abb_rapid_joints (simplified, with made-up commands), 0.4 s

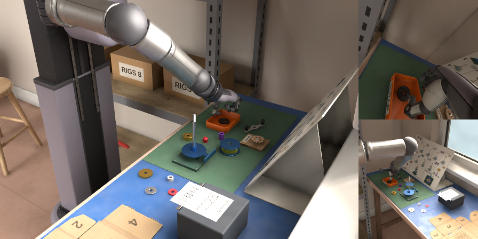R joints 95 13 46 98 7 11 -73, 429 131 41, -8 22 -97, 55 82 14, 25, tips 13 13 91, 13 65 91, 5 36 62, -8 34 55. Torso joints 742. Base. Camera 931 -831 652, -50 70 -51, 82 57 -1
MoveAbsJ [94.8,13.1,46.0,98.0,6.9,10.9,-72.5], v10, fine, tool0;
g_MoveTo 24.9;
Set_thumb [13.2,13.4,90.6];
Set_index [13.2,65.5,91.2];
Set_middle [5.4,36.3,62.3];
Set_ring [-8.3,33.6,54.9];
Set_torso [742.1];
Set_base [0.0,0.0,0.0];

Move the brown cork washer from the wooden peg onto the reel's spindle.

MoveAbsJ [91.0,16.9,50.2,99.3,13.0,25.1,-67.4], v80, fine, tool0;
g_MoveTo 25.2;
Set_thumb [12.9,13.2,90.6];
Set_index [12.8,65.9,91.2];
Set_middle [5.5,36.4,61.7];
Set_ring [-8.3,33.6,54.4];
Set_torso [746.1];
